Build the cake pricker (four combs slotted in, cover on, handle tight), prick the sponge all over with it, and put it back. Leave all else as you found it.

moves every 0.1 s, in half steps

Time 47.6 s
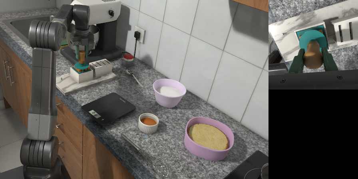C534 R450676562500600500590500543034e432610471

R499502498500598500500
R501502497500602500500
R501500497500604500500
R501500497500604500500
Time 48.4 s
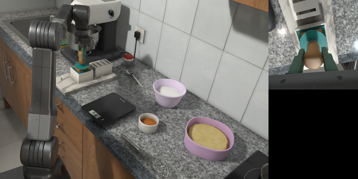C534 R450676562500600500545500411034e432611471

R499500498500602500500
R499500498500602500500
R501500497500602500500
R501502497499602498500
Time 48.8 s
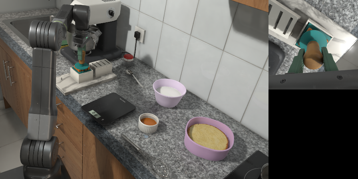C534 R450676562500600500469500405034e432610471

R501500497499604498500
R499500498500604500500
R499500498500602500500
R499500498500596500500
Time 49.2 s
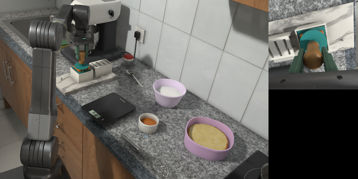C534 R450676562500600500411500454034e432611472

R499500498500560500500
hold
hold
hold
R501502497500500500513
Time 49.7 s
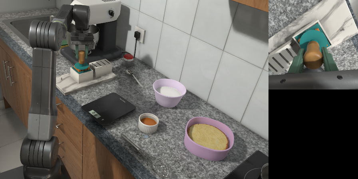C534 R450676562500600500402500479034e432611472

hold
hold
hold
R499496498502474499500
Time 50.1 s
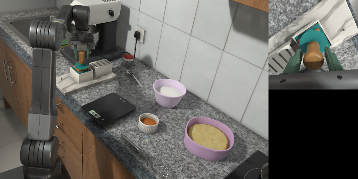C534 R450677562500600499402500479047e432611472

R499496498502426499500
R499496498500394500500
R499498498500384500500
R501498497500382500500
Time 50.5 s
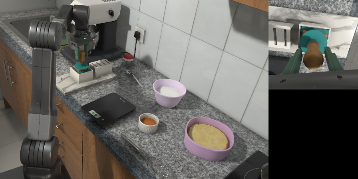C534 R450677562500600500448500415047e432610471

R501498497500382500500
R499498498500382500500
R499498498500382500500
R501498497500382500500
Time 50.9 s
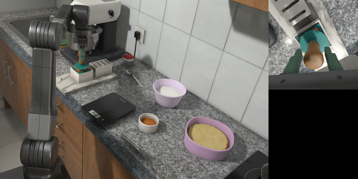C534 R450676562500600500534500406047e432610471

R501500497500382500500
R499500498500382500500
R499498498500382500500
R501498497500382500500
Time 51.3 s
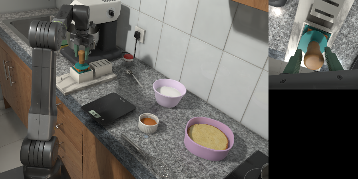C534 R450676562500600500591500458047e432610471

R501498496500382500500
R499498496500384500500
R499498498500384500500
R499500498500382500500
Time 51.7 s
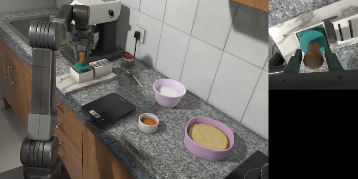C534 R450676562500600500584500554047e432610471

R501500497500382500500
R501498497500382500500
R501498497500382500500
R499498498500382500500
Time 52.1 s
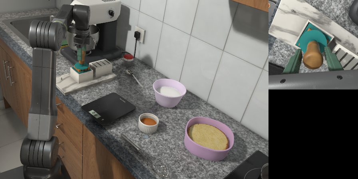C534 R450676562500600499511501599047e432611472

R499500498502382499500
R499500498502382499500
R501498497500382500500
R501498497500382500500
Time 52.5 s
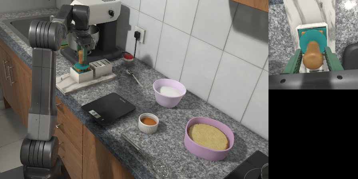C534 R450676562500600500429500570047e432611471

R499498498500382500500
R499498498500410500460
R499498498500458500460
R501500497500490500460
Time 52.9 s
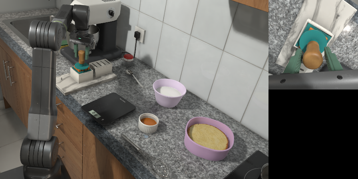C534 R450676562500600500403500525046e432611471

R501498497500500500460
R501500497500500500490
R501500497500500500490
R499500498500528500490
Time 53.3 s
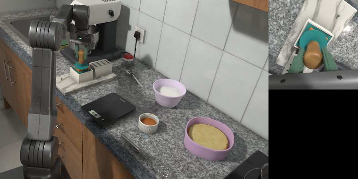C534 R450676562500600500403500525034e432611472

R499500498500574500500
R499500498500606500500
R499500498500616500500
R499500498502618499500
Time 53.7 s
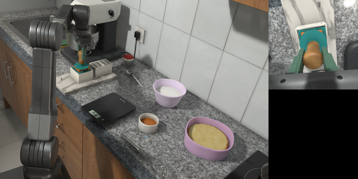C534 R450676562500600500452500588034e432611472

R499500498502618499500
R499500498500618500500
R499500498500618500500
R499500498500618500500
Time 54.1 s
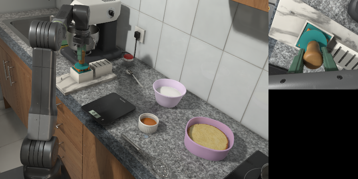C534 R450676562500600500538500592034e432611472

R501500497502618499500
R501500497502618499500
R499500498500618500500
R499500498500618500500
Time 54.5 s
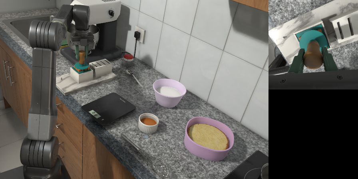C534 R450677562500600500596500528034e432611472

R501500497500618500500
R501500497500618500500
R501500497500618500500
R501500497499618498500
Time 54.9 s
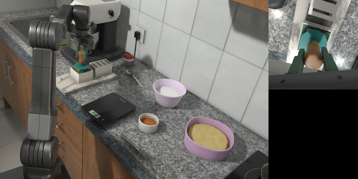C534 R450677562500600500582500443034e432610471

R501500497499618498500
R501500497500618500500
R501500497500618500500
R501500497499618498500
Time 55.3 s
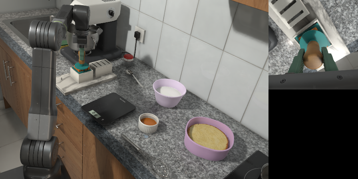C534 R450677562500600500506500400034e432610471

R501500497499618498500
R499500498500618500500
R499500498500618500500
R499500498500618500500
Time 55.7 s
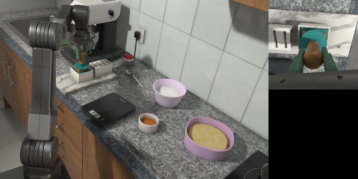C534 R450677562501600500426500433034e432611471

R501500497500618500500
R501500497500590500500
R499498498500544500500
hold
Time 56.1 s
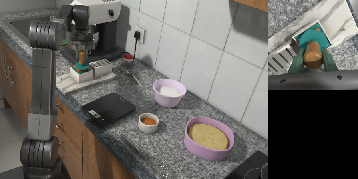C534 R450677562500600500402500479034e432611472

hold
R499500498500500500513
hold
hold
hold
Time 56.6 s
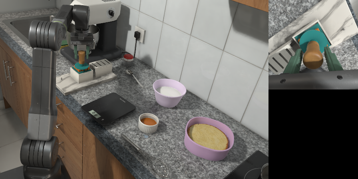C534 R450677562500600499402500479047e432611472

R501498497
hold
R501498497502492499500
R499498498501450502500
R499498496501406502500
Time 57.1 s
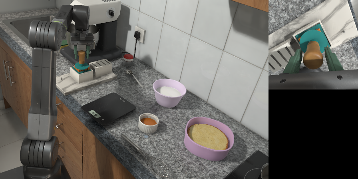C534 R450677562500600500407500464047e432611472

R501500497500386500500
R501498497500382500500
R499498498500382500500
R499498498500382500500
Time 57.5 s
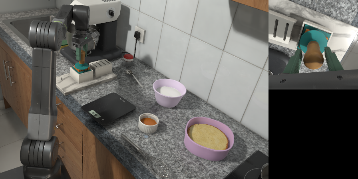C534 R450677562500600500468500405047e432611471

R499498498500382500500
R501500497500382500500
R501500497500382500500
R501498497500382500500
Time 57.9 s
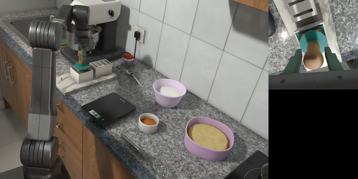C534 R450677562500600500554500416047e432611471

R499498498500382500500
R499498498500382500500
R499498496500382500500
R501498496500384500500
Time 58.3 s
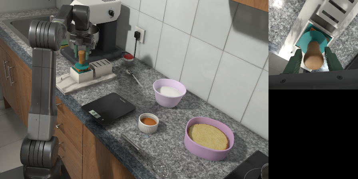C534 R450677562500600500600500490047e432610471

R501500497500384500500
R499500498500382500500
R499498498500382500500
R501498497500382500500
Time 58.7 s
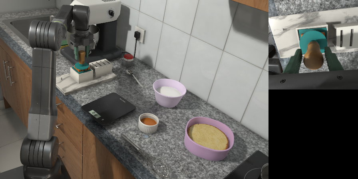C534 R450677562500600500578500563047e432610471

R501498497500382500500
R499500498500382500500
R499500498500382500500
R499498498500382500500
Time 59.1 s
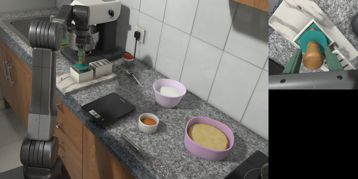C534 R450677562500600500488500599047e432611472

R501498497500382500500
R501498497500382500500
R501498497500384500500
R499498498500392500460
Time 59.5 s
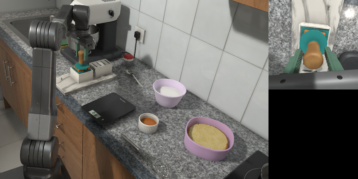C534 R450677562500600499415501553047e432611472

R499500498500432500460
R499500498501476502460
hold
R501498497502500499460
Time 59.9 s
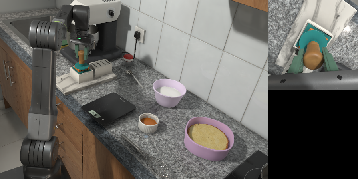C534 R450677562500600499403500525035e432611472

R501498497502500499490
R501498497500508500490
R501498497500550500490
R499498498499594498500
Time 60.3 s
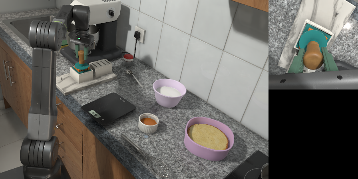C534 R450677562500600500408500540034e432611471

R499498498499614498500
R501498497500618500500
R501498497500618500500
R499498496500618500500
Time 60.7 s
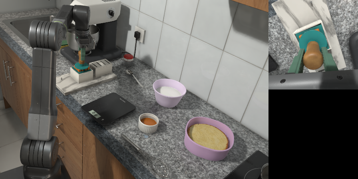C534 R450677562500600500473500596034e432611471

R499498496499618498500
R499498498500618500500
R501498497500618500500
R501498497500618500500
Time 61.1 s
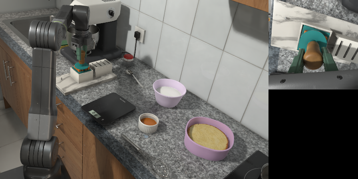C534 R450677562500600500558500582034e432610471

R499498498500618500500
R499498498500618500500
R499498498500618500500
R499498498501618502500
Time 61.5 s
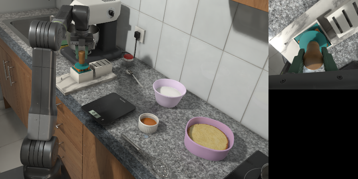C534 R450677562501600500599499517034e432611472

R499498498501618502500
R499498498500618500500
R499498498502618499500
R499498498502618499500
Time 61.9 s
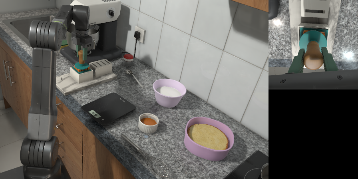C534 R450677562501600499575499434034e432611472

R499498496503618501500
R499498498503618501500
R499498498500618500500
R501498497500618500500
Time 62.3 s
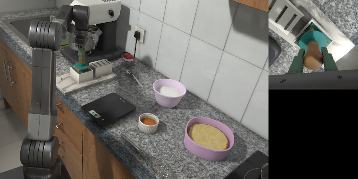C534 R450677562500600499484499401034e432611472

R501498497502618499500
R501498497502618499500
R499498498502618499500
R499498498500610500500
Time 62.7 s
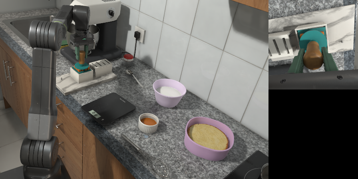C534 R450677562500600500413500451034e432611471

R499498498500568500500
hold
hold
hold
R501498497500500500513
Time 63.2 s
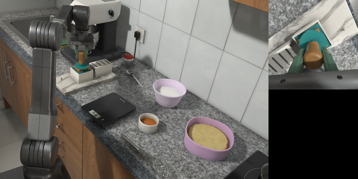C534 R450677562500600500402500479034e432611472

hold
hold
hold
hold
R499498498
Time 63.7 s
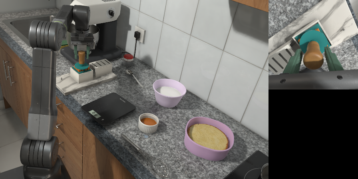C534 R450677562500600500402500479047e432611472

R499498498500474500500
R499498498500426500500
R499498498500394500500
R501500497500384500500
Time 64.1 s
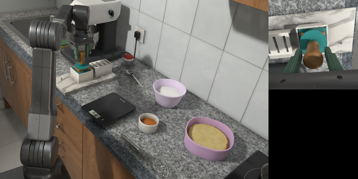C534 R450677562500600499423500437047e432611472

R501500497500382500500
R501498497500382500500
R499498498501382502500
R499498498501382502500
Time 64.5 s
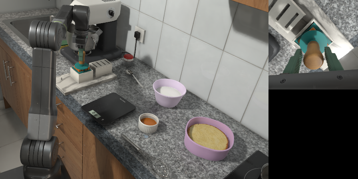C534 R450677562500600500513500401047e432611472

R501498497500382500500
R501498497500382500500
R499500498500382500500
R499500498500382500500
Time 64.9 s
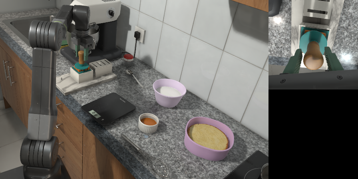C534 R450677562500600500585500448047e432611472

R499498496500382500500
R501498497500384500500
R501498497500384500500
R499498498500382500500
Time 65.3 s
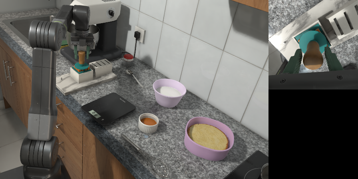C534 R450677562500600500594500534047e432611471

R499498498500382500500
R499500498500382500500
R501500497500382500500
R501498497500382500500
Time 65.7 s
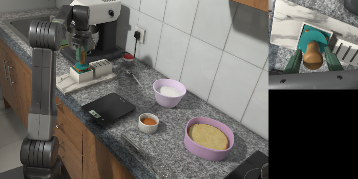C534 R450677562500600500532500595047e432611472

R501498497500382500500
R499498498500382500500
R499498498500382500500
R499498498500382500500
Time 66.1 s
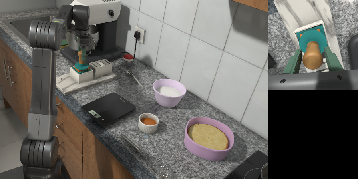C534 R450677562500600500456501590047e432611472

R501500497500382500500
R501500497500384500500
R501498497501410502460
R499498496501456502460
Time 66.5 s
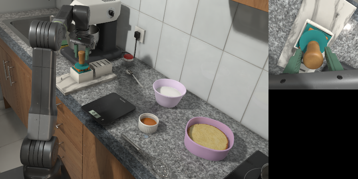C534 R450677562500600500404500526047e432611472

R499498496500488500460
R499498498
R499498498500502500465
hold
